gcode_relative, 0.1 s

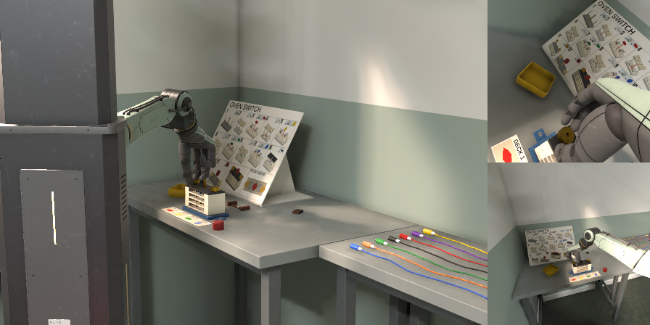R 493 -192 92, 1 0 -100, 92 -39 1, 31, tips 19 31 149, 30 81 150, 8 81 150, -13 49 79. Base. Camera -1643 -488 545, 98 7 -19, 7 -100 0

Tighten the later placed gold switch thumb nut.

G91 G1 X0.0 Y0.0 Z0.0 A0.0 B0.0 C5.7 S31.3
